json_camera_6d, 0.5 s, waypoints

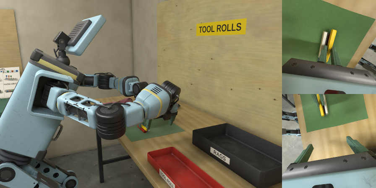R 88 145 1072, -15 75 64, 92 -13 37, 110. L 5 173 1264, 3 97 23, -92 12 -39, 14. Base. Camera 501, -2 -97 -24
{"right": {"position": [0.088, 0.145, 1.072], "rotation": [-0.358, -0.644, 0.677, 0.922, -0.128, 0.366], "gripper": 0.110}, "left": {"position": [0.005, 0.173, 1.264], "rotation": [0.401, 0.203, -0.893, -0.916, 0.116, -0.385], "gripper": 0.014}, "base": [0.000, 0.000, 0.000]}

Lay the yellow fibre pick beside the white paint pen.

{"right": {"position": [0.089, 0.145, 1.072], "rotation": [-0.363, -0.640, 0.677, 0.922, -0.141, 0.361], "gripper": 0.110}, "left": {"position": [0.005, 0.173, 1.264], "rotation": [0.401, 0.204, -0.893, -0.916, 0.116, -0.385], "gripper": 0.029}, "base": [0.001, 0.000, 0.000]}
